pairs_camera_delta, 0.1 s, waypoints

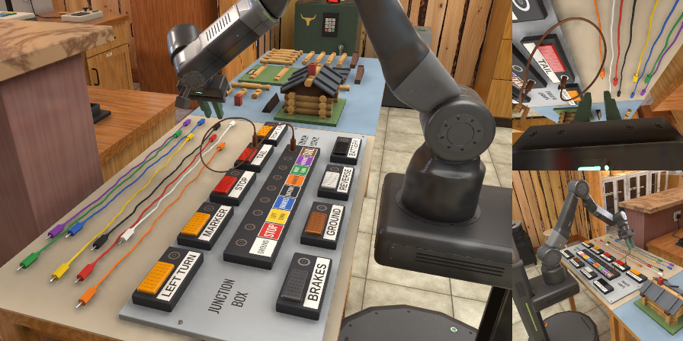R -106 -145 1137, 18 51 84, -95 -13 28, 21. Base. Camera 532, 0 -89 -46

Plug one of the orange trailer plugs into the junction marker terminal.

position x=-12 y=+40 z=+24 rotation rx=+16.1 ry=+2.1 rz=-3.9 | base forward=+0 left=+0 turn_left=+0.0
